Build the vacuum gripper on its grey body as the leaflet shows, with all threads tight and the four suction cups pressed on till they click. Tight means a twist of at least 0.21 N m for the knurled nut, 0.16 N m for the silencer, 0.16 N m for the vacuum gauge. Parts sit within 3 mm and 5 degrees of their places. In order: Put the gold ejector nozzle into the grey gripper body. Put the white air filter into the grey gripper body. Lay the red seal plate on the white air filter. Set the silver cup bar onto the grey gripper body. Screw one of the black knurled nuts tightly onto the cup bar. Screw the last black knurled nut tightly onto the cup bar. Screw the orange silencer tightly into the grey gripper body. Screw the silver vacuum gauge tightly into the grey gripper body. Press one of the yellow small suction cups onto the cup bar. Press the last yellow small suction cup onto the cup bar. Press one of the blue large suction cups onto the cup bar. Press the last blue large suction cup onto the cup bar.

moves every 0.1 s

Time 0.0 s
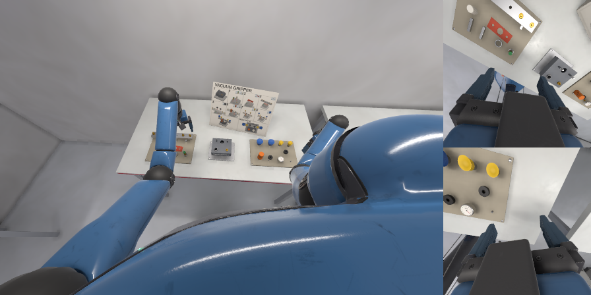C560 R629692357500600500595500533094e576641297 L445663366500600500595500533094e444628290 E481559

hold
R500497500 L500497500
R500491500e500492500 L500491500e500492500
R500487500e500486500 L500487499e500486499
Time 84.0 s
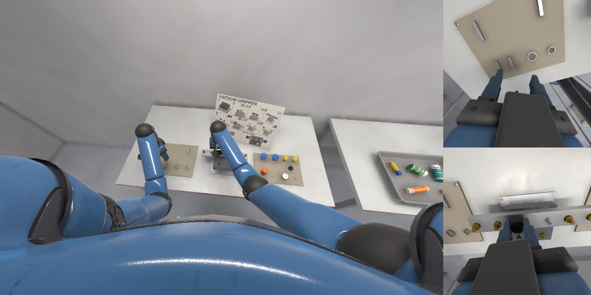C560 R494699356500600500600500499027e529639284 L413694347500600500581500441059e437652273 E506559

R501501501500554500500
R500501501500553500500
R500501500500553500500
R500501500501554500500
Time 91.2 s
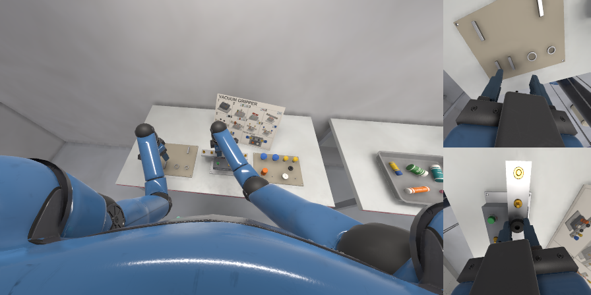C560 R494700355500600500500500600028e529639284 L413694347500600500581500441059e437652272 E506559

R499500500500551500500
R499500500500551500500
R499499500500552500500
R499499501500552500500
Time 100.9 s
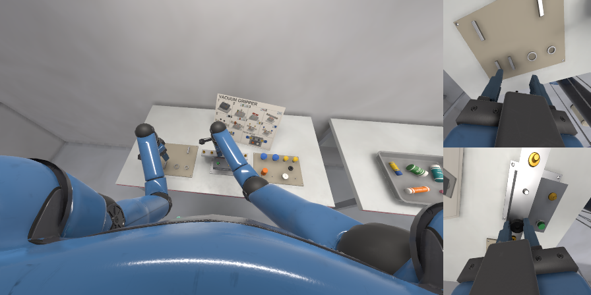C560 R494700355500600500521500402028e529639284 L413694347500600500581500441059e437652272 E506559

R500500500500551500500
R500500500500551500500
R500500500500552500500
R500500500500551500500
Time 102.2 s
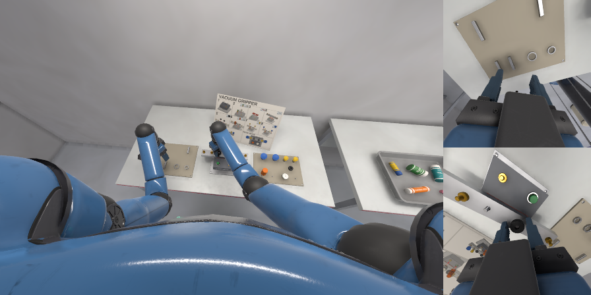C560 R494700355500600500419500441036e529639284 L413694347500600500581500441059e437652272 E506559

hold
hold
R500499500500488500500
R500499500500468500500
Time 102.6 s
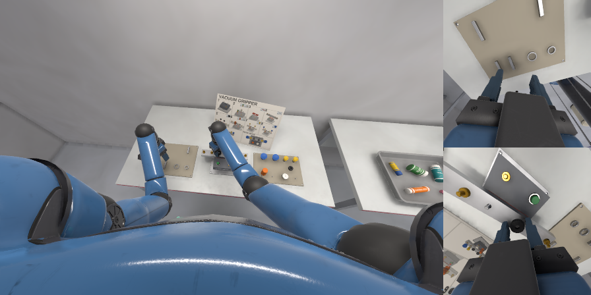C560 R494700356500600500428500430036e529639284 L413694347500600500581500441059e437652272 E506559

R500500500500454500500
R500500500500449500500
R500500499500448500500
R500500499500449500500
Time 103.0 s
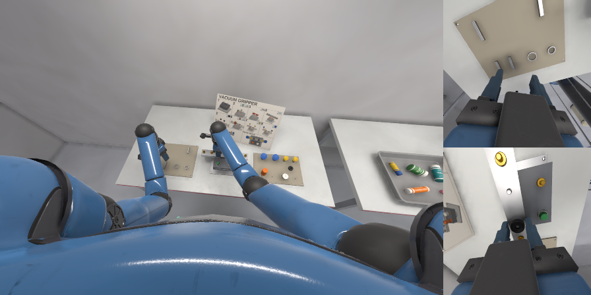C560 R494700355500600500487500401036e529639284 L413694347500600500581500441059e437652272 E506559

R501500500500449500500
R501499500500449500500
R500499500500448500500
R500500500500449500500
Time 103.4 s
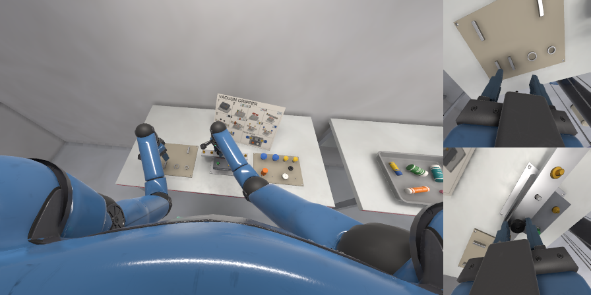C560 R494700356500600501568500427036e529639284 L413694347500600500581500441059e437652272 E506559

R500500500499449500500
R500500499499449500500
R500500499500449500500
R500500500500448500500
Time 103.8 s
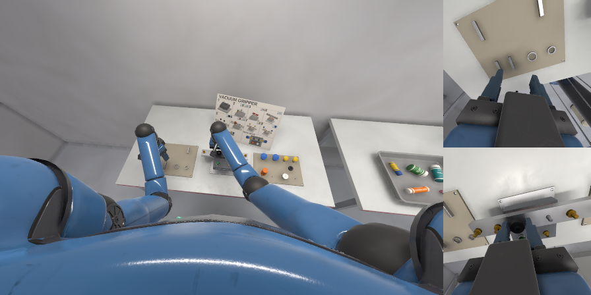C560 R494700355500600500600500496036e529639284 L413694347500600500581500441059e437652272 E506559

R500499500500448500500
R500499500500449500500
R500500500500449500500
R500500500500449500500
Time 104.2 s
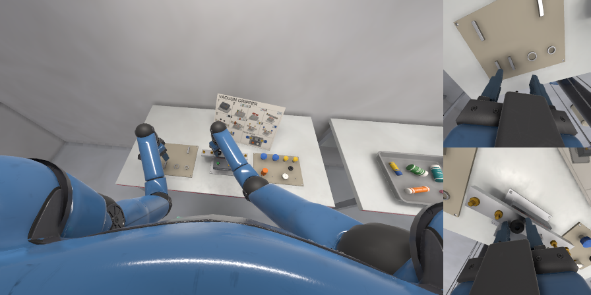C560 R494700356500600500574500568036e529639284 L413694347500600500581500441059e437652272 E506559

R500500499500449500500
R500500499500448500500
R500500500500449500500
R500499500500449500500
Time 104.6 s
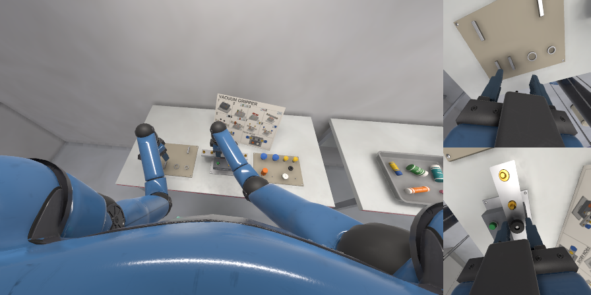C560 R494700356500600500505500600036e529639284 L413694347500600500581500441059e437652272 E506559

R500499500500449500500
R500500500500448500500
R500500500500448500500
R500499500500449500500
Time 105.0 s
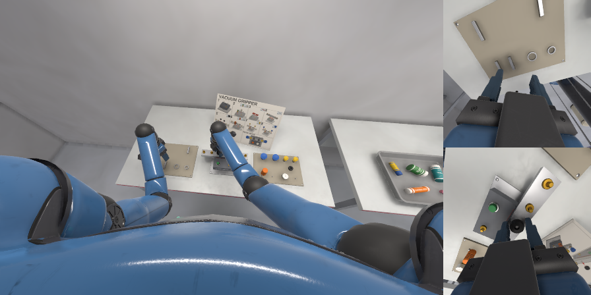C560 R494700356500600500433500574036e529639284 L413694347500600500581500441059e437652272 E506559

R500499500500449500500
R500500500500449500500
R500500499500449500500
R500499499500449500500
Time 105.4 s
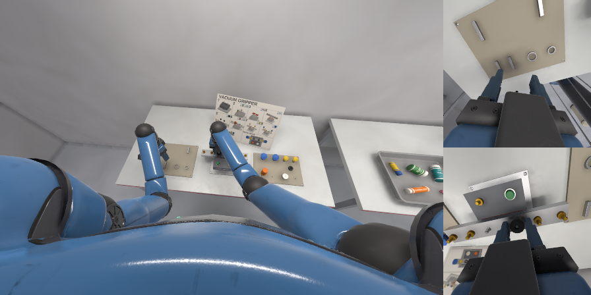C560 R494700355500600500401500515036e529639284 L413694347500600500581500441059e437652272 E506559

R500500500500460501500
R500500500500481501500
R501500500500495500500
hold
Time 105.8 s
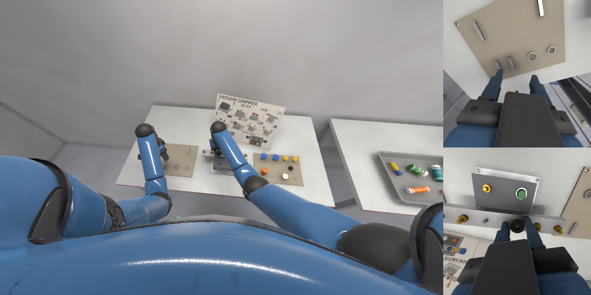C560 R494700356500600500402500478036e529639284 L413694347500600500581500441059e437652272 E506559

hold
R500499500500501500464
hold
hold
hold
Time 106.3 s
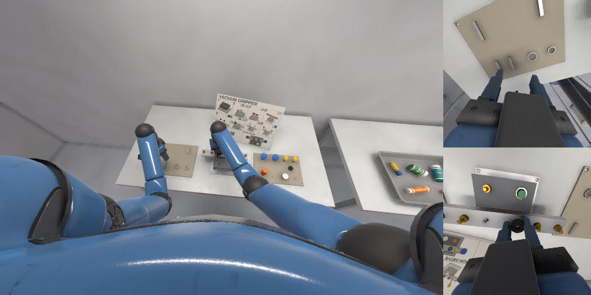C560 R494700356500600500402500479030e529639284 L413694347500600500581500441059e437652272 E506559

hold
hold
R500500500500511500500
R500500500500532500500
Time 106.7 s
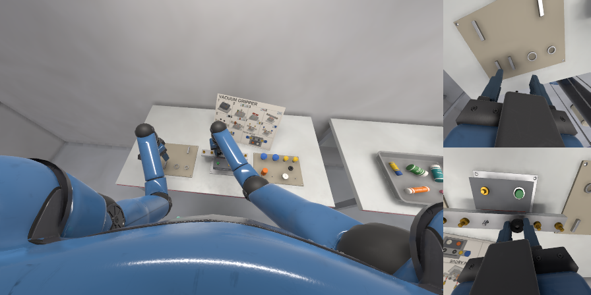C560 R494700356500600500400500493028e529639284 L413694347500600500581500441059e438652272 E506559

R500500500500547500500
R500500500500551500500
R500500500500551500500
R500500500500551500500
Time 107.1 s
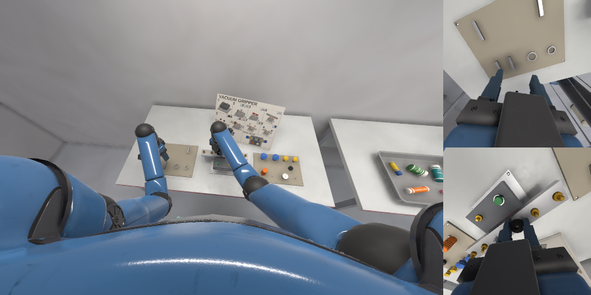C560 R494700356500600500423500564028e529639284 L413694347500600500581500441059e437652272 E506559

R500500500500551500500
R500500500500552500500
R500500500500552500500
R499500500500551500500
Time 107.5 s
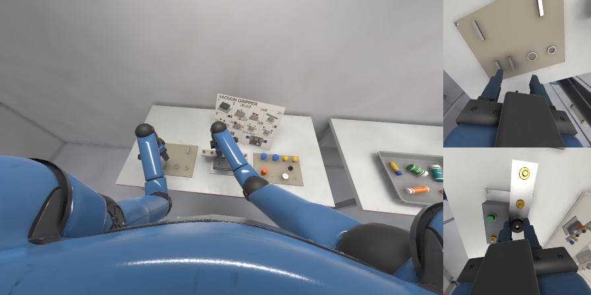C560 R494700356500600500491500600028e529639284 L413694347500600500581500441059e437652272 E506559

R499500500500551500500
R499500500500552500500
R499500500499552500500
R500500501499551500500
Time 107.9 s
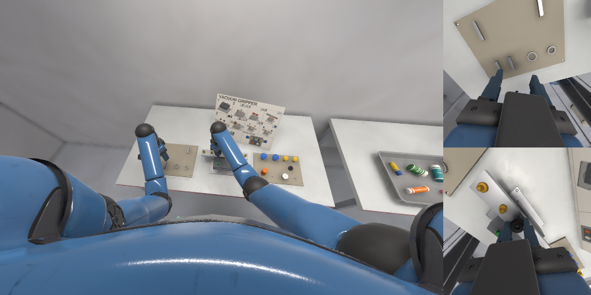C560 R494700355500600500564500577028e529639284 L413694347500600500581500441059e437652272 E506559

R500500501500551500500
R500500501500552500500
R500500501500552500500
R500500501500551500500
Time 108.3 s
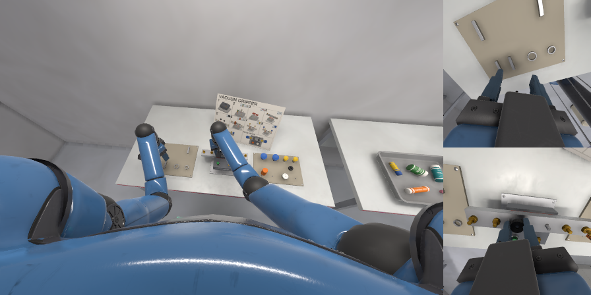C560 R494700355500600500600500510028e529639284 L413694347500600500581500441059e437652272 E506559

R500500501500551500500
R500500501500552500500
R500500501500552500500
R500500501500551500500
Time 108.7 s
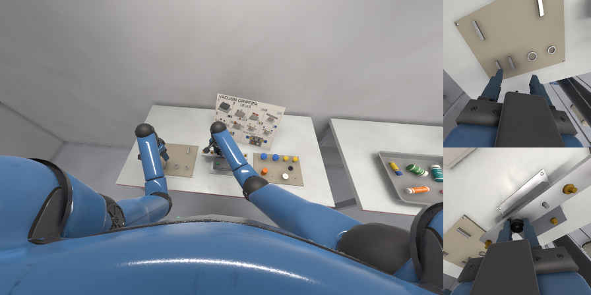C560 R494700355500600500578500437028e529639284 L413694347500600500581500441059e437652272 E506559

R500500501500551500500
R501500501500552500500
R501500501500552500500
R501500501500552500500
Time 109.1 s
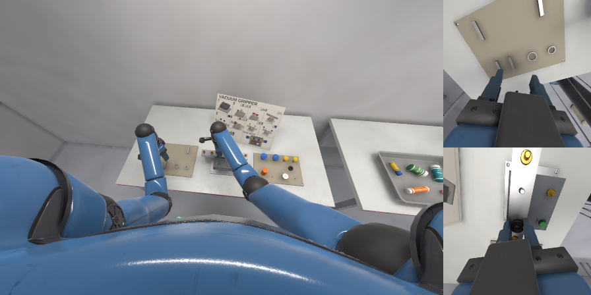C560 R494700355500600500510500401028e529639284 L413694347500600500581500441059e438652272 E506559

R501500500500551500500
R501500500500551500500
R501500500500551500500
R501500500500552500500
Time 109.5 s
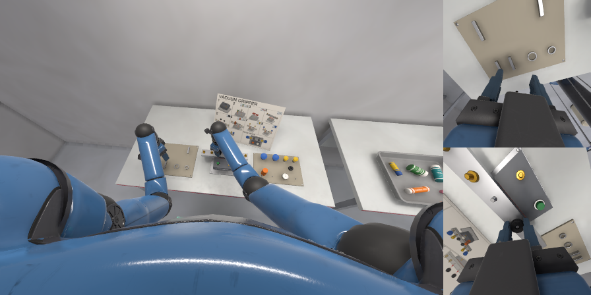C560 R494701355500600500437500422028e529639284 L413694347500600500581500441059e438652272 E506559

R501500500500540500500
R501500500500519500500
hold
hold
R500500500500500500510
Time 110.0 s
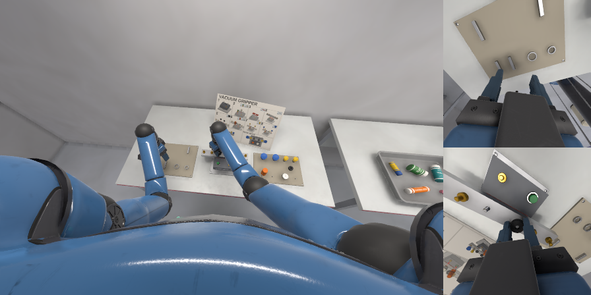C560 R494701356500600500419500441028e530639284 L413694347500600500581500441059e438652272 E506559

R500500500500500500508
hold
hold
R500500500500496500500
